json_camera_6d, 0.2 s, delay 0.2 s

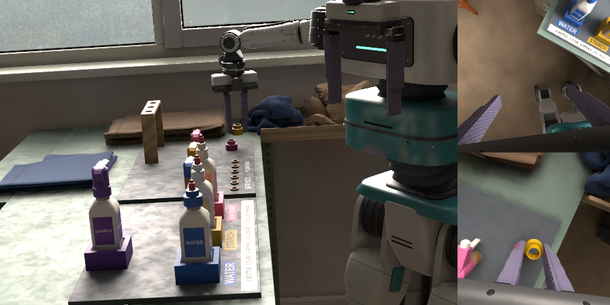R 26 -71 2234, 6 96 27, 98 -11 17, 33. L 226 -85 1266, 6 96 27, -57 -19 80, 128. Base. Camera 610, -6 -96 -27
{"right": {"position": [0.026, -0.071, 2.234], "rotation": [-0.197, -0.254, 0.947, 0.978, -0.114, 0.173], "gripper": 0.033}, "left": {"position": [0.226, -0.085, 1.266], "rotation": [-0.822, 0.204, -0.532, -0.566, -0.191, 0.802], "gripper": 0.128}, "base": [0.000, 0.000, 0.000]}

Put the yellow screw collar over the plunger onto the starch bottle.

{"right": {"position": [0.019, -0.085, 2.183], "rotation": [-0.360, -0.233, 0.904, 0.931, -0.156, 0.331], "gripper": 0.023}, "left": {"position": [0.226, -0.085, 1.266], "rotation": [-0.822, 0.204, -0.532, -0.566, -0.191, 0.802], "gripper": 0.128}, "base": [0.000, 0.000, 0.000]}
